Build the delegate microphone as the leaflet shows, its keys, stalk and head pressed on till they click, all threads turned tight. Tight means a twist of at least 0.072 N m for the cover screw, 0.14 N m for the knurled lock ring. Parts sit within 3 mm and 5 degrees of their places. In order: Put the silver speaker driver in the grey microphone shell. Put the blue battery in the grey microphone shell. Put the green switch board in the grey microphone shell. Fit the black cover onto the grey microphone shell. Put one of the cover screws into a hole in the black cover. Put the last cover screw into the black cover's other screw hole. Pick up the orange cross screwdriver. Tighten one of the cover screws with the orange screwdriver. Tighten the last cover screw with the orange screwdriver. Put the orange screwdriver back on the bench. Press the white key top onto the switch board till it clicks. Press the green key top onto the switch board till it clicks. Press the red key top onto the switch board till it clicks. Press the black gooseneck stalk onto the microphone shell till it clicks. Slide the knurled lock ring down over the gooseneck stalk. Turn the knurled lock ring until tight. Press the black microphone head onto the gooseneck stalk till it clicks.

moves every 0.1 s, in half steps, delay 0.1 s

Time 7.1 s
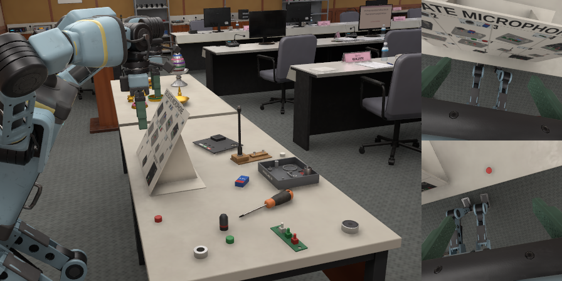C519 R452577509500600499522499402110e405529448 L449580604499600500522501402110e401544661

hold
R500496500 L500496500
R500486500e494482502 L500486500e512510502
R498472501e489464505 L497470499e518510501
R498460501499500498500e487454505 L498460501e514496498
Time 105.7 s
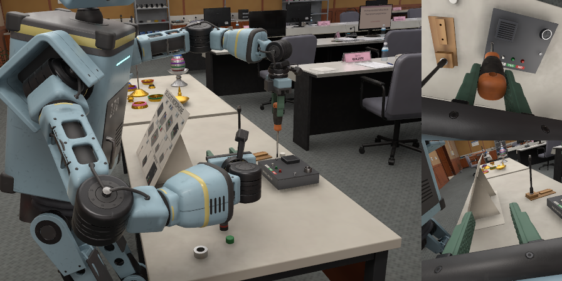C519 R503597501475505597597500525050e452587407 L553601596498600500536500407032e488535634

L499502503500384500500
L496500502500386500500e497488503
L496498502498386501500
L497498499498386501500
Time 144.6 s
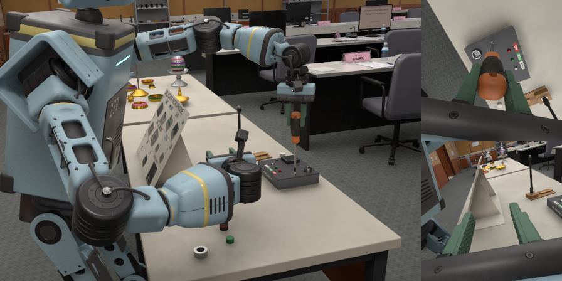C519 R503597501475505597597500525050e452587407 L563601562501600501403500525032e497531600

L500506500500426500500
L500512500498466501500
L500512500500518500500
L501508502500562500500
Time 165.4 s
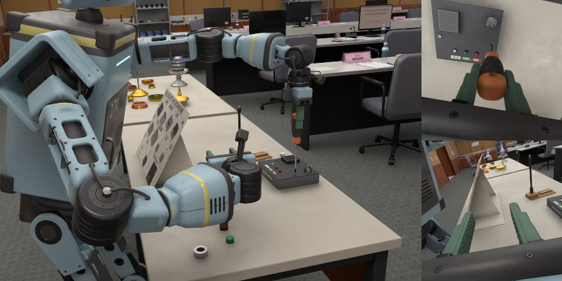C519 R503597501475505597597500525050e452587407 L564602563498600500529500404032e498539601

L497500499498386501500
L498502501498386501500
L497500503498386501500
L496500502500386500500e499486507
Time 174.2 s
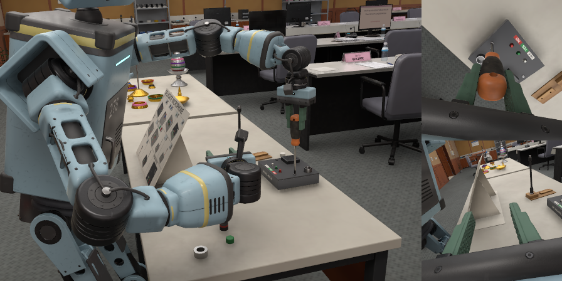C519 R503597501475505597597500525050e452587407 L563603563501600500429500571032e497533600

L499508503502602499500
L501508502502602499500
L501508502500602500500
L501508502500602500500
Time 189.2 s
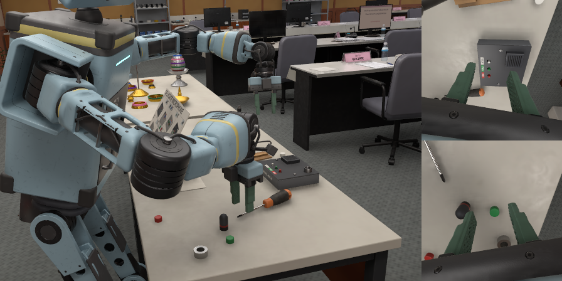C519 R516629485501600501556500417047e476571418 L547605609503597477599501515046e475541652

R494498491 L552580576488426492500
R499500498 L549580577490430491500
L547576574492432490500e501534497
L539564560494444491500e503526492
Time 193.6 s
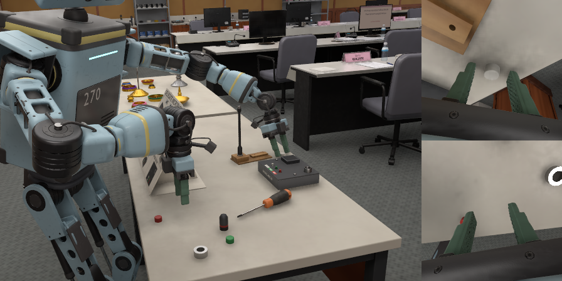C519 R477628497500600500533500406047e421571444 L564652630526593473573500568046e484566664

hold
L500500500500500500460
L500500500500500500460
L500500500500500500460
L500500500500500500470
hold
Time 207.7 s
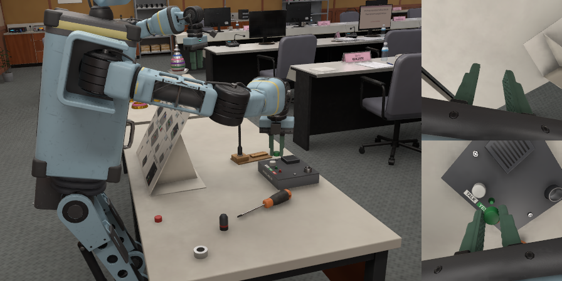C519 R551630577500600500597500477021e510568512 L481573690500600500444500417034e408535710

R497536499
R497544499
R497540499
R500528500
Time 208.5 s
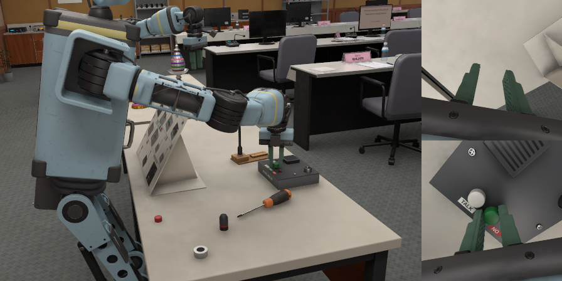C519 R551640577500600500597500477021e508573514 L481573690501600500444500417034e408535710

R499532498
R497524499
hold
hold
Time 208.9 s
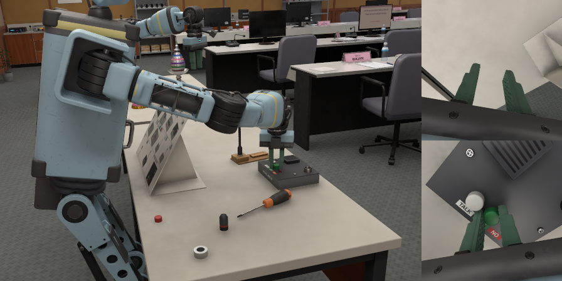C519 R551642577500600501597500477021e508574514 L480573690500600500444500417034e408535710

R497524499
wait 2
R497514499
R497506499
R497498499
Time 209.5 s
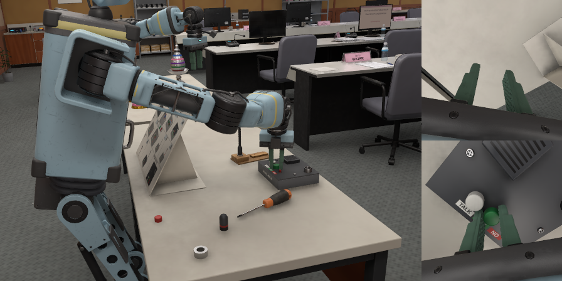C519 R551642577500600501597500477021e508574514 L481574690500600500444500417034e408536710

R497494499
R497492499
hold
hold
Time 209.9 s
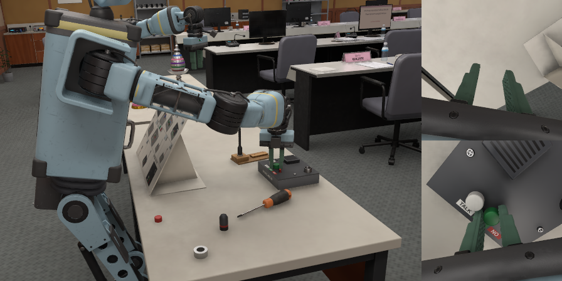C519 R551642577500600501597500477021e508574513 L481573690500600500444500417034e408536710

R497496499500500500513
hold
hold
hold
R500500500
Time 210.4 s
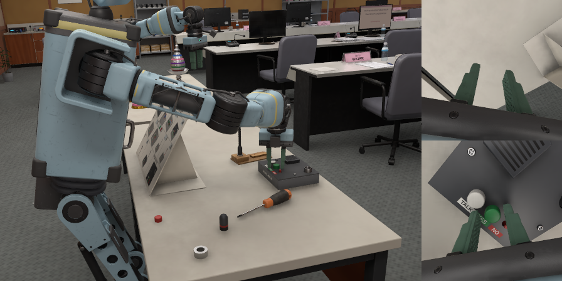C519 R550641577500600501597500477034e508574513 L481573690501600500444500417034e408535710

R500488500
R497474497501498502500
R479468485500494500500e507484465
R457470468500492500500e506486439
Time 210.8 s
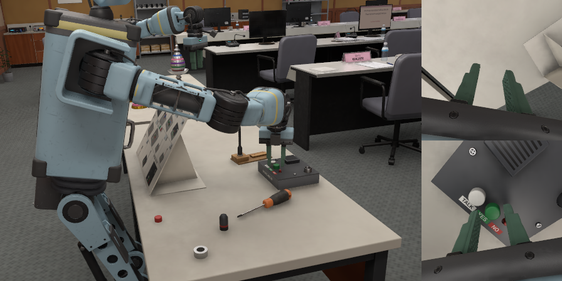C519 R550638576499600501597501478034e509573512 L481573690500600500444500417034e408535710

R431486446500486500500e497498413
R409502431501482502500e488510397
R398514425499480503500e481512395
R396514424499478503500
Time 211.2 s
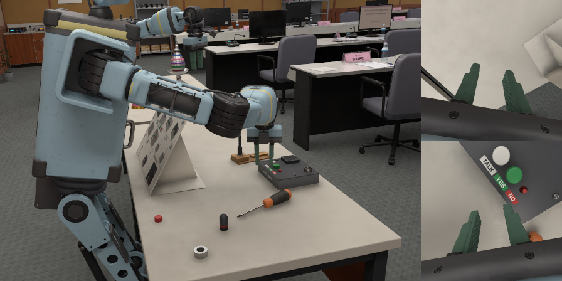C519 R537635566500600501599500487034e508572494 L481574690500600500444500417034e408535710

R396512425501478502500
R396512424500478500500
R396512424500478500500
R398512423499478503500
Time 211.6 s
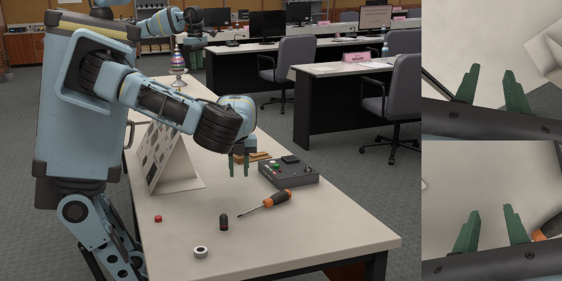C519 R515637550500600501600500503034e502573474 L481573690501600500444500417034e408536710

R401512426499478503500
R408512432500480500500e458488433
R430508451500486500500e468488453
R458504470499492503500
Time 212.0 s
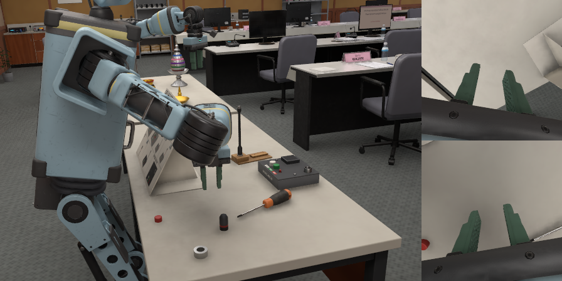C519 R494640534500600501598499519034e492572457 L481573690500600500444500417034e408536710

R481502486499496503500
hold
hold
R500500500
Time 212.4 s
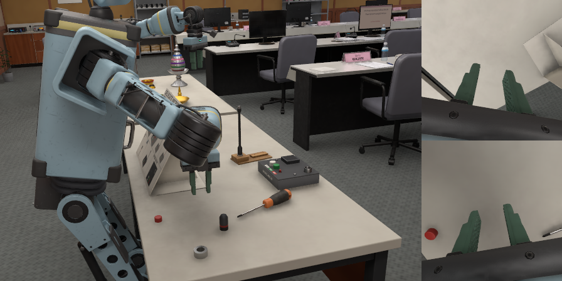C519 R488640530500600500597500523034e489571454 L481574690500600500444500417034e408536710

B499500500
B491498500
B478493500
B463488501
R493498494 B452485501
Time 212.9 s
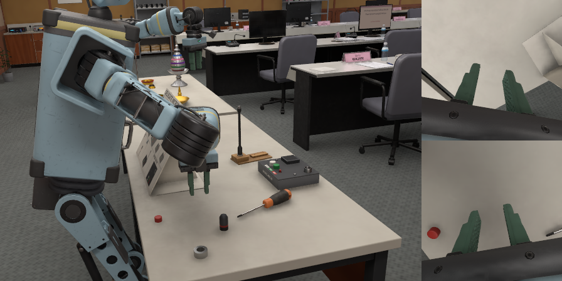C519 R486640528499600500597501523034e486571452 L479574689500600500444500417034e404536708

B447484501
B448484501
B455486501
B467490500
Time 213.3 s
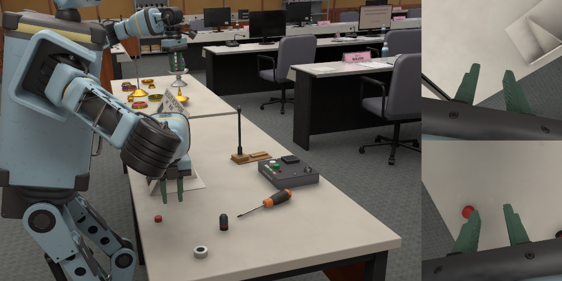C519 R466640515500600500597500523034e467571439 L458573676501600500444500417034e385536695

B482494500
hold
hold
hold
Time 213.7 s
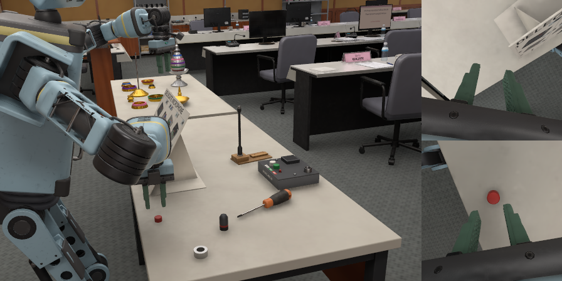C519 R457640509500600501597500523034e459571434 L449573670501600500444501417034e376536690

hold
hold
hold
hold
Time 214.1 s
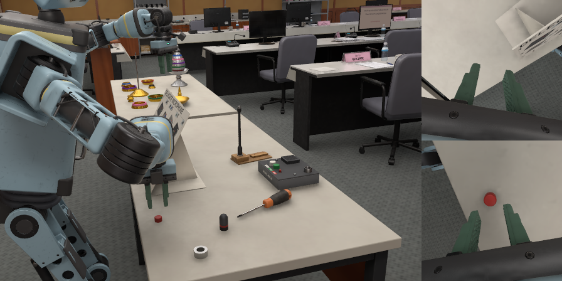C519 R458640510499600500597500523034e460571434 L450573671500600500444500417034e377536690

hold
hold
hold
R499516503500500500512
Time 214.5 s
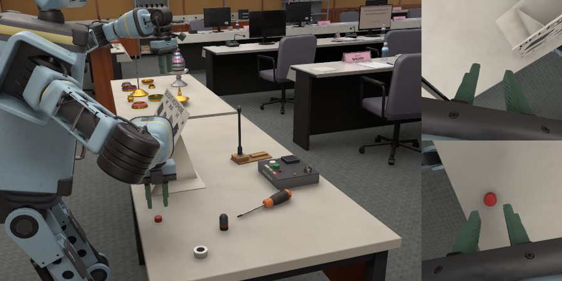C519 R458640510499600500597501523034e459571434 L450574671500600500444500417034e377536690

R498534505
R496548506
R495552504499500498500
R497540503
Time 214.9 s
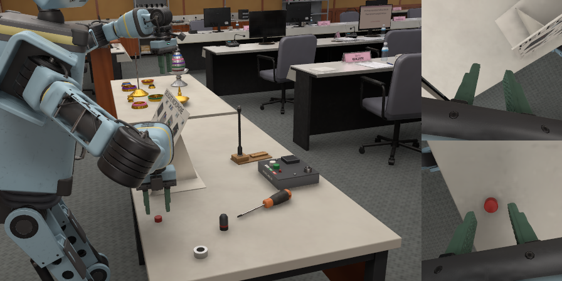C519 R458646511499600500597501523046e459574436 L450574671500600500444500417034e377536690

R498522501
R500508500
hold
R500500500
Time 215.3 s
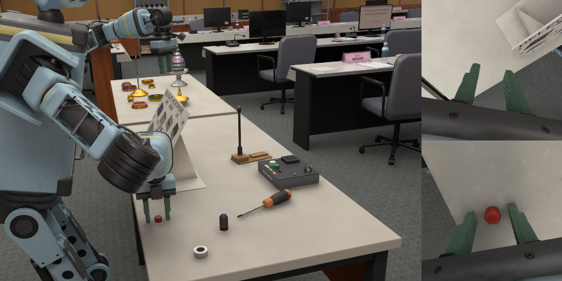C519 R457652511500600500597500523046e459577437 L450573671500600500444500417034e377536690

hold
R500500500500500500460
R500500500500500500460
R500500500500500500460
hold
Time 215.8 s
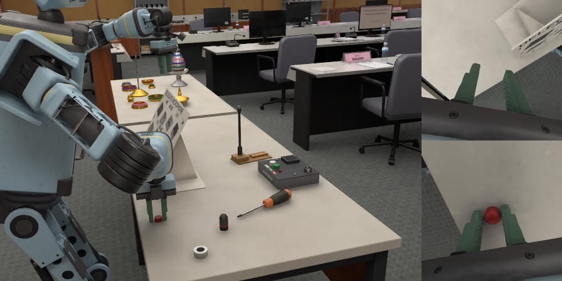C519 R457652511500600500597500523022e459577437 L450573671500600500444500417034e377536690

hold
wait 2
R502492499
R506482500500502500500
R525470498500510500500
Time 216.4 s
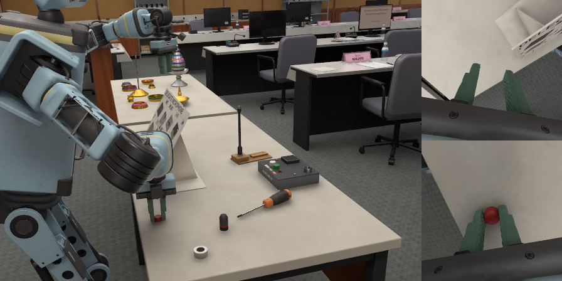C519 R457651511500600500597500523021e459577437 L450573671500600500444500417034e377536690

R550462497500518500500
R579462494500528500500
R600466492500536500500
R611466492500540500500e517472506
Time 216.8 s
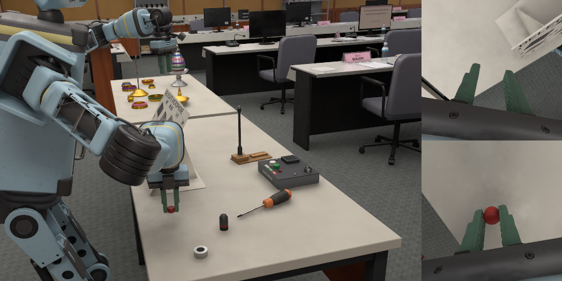C519 R470643510500600500600500507021e460573436 L450573671500600500444500417034e377536690

R613466491500540500500
R613466491500540500500
R613468491499540498500
R613466491499540498500
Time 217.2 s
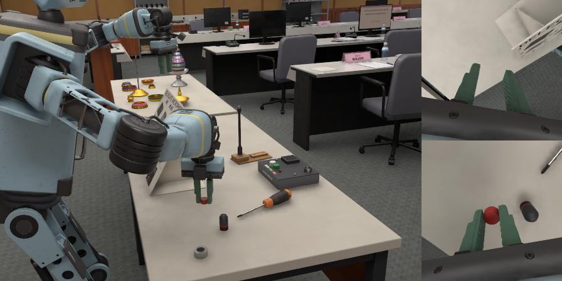C519 R494636508499600500597501477021e464568438 L450573671500600500444500417034e377536690

R613466491499538498500
R608468491499538498500
R598472491500536500500e529486540
R572478492500526500500
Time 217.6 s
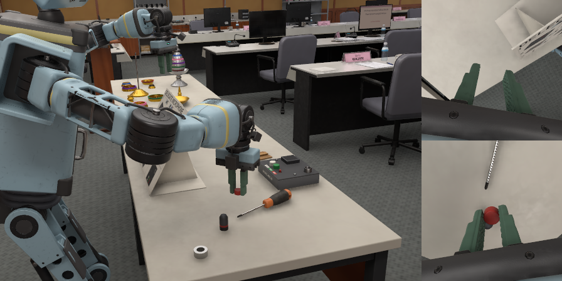C519 R518629507500600500587500450021e469566445 L450573671500600500444500417034e377536690

R546486496499514498500
R521494498499506498500
hold
hold
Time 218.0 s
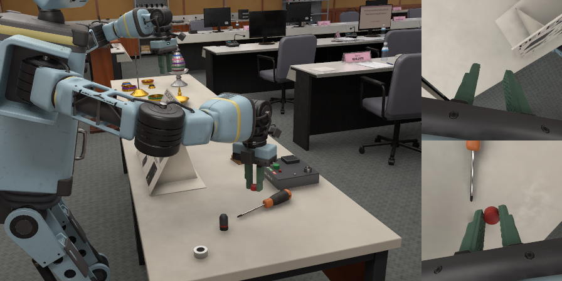C519 R526626506500600500581500442021e473564451 L450573671500600500444500417034e377536690

hold
B502500504
B507499516
B513497532
B520496548
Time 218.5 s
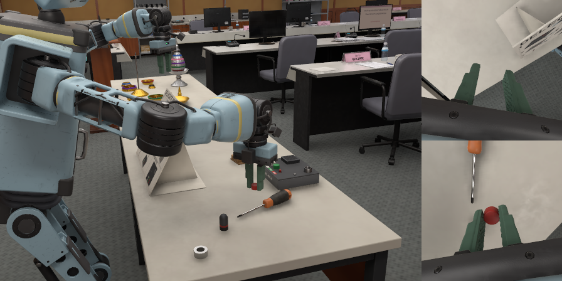C519 R528626508500600500582500443021e476564452 L448573672501600500446500416034e375536690

B525495559
B528495566
B528495569
B527495566
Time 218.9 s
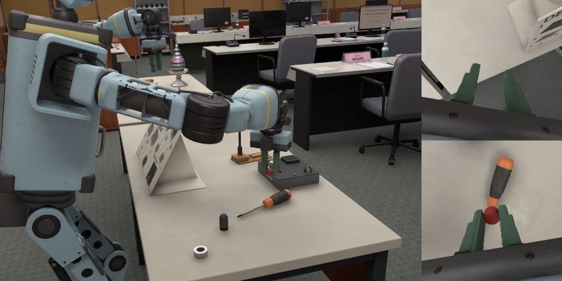C519 R542627535500600500591500458021e500564471 L437573684500600500460500408034e361536689

B524496558
B519497547
B513497532
B506498515
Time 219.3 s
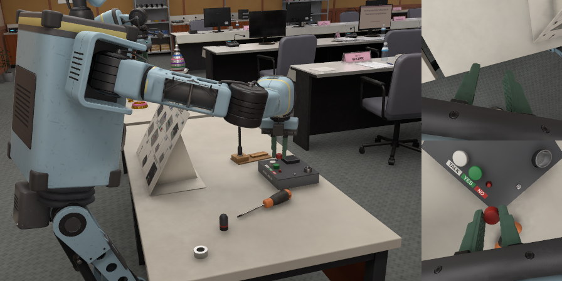C519 R552627566500600500597500475021e521564496 L422574694500600500477500403034e347536686

hold
hold
hold
hold
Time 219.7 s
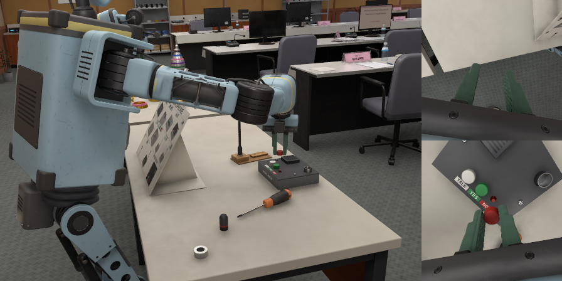C519 R553626570500600500597500477021e524564499 L420573694500600500480500402034e345536685

hold
hold
hold
R501506497
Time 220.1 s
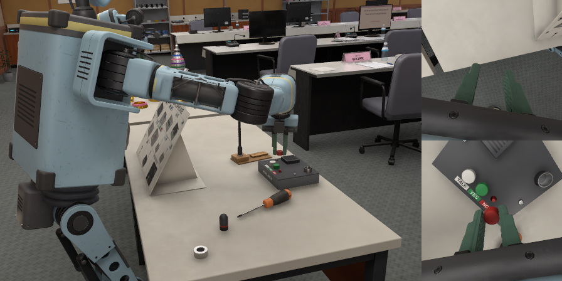C519 R553627571500600500597500477021e524564499 L420573695500600500480500402034e345536685

R502514495
R502518495
R501516497
R500510500
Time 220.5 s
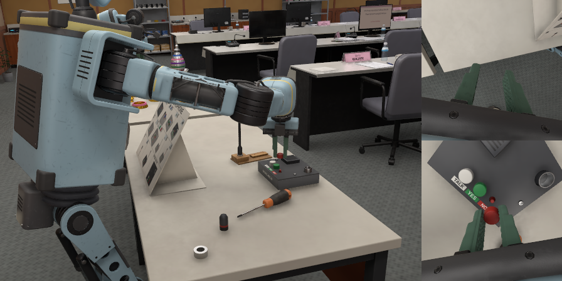C519 R553629570500600500597500477021e524565499 L420573695500600500480500402034e345536685

hold
R500500500
hold
R500502500
R500510500
R499520498
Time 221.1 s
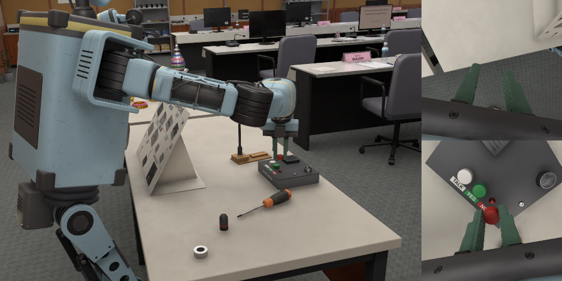C519 R553630570500600500597500477021e524566499 L420573695500600500480500402034e345536685

R499534498
R501542497
R499540498
R500528500499500498500
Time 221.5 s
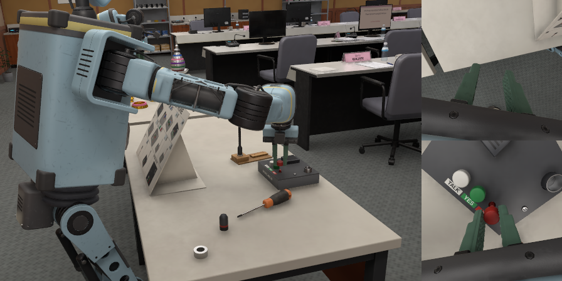C519 R553637569500600500597500477021e523569500 L420573695500600500480500402034e345536685

R500516500
R500510500
R500516500
R500520500
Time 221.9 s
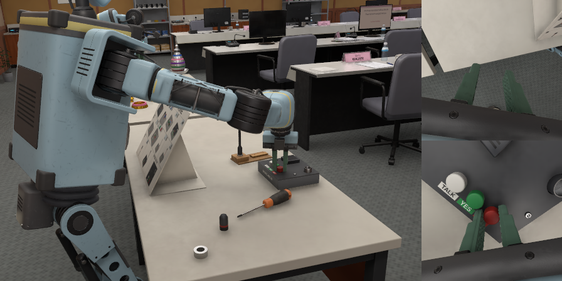C519 R553641569500600500597499477021e522571501 L420573695500600500480500402034e345536685

R499524498
R499528498
hold
hold
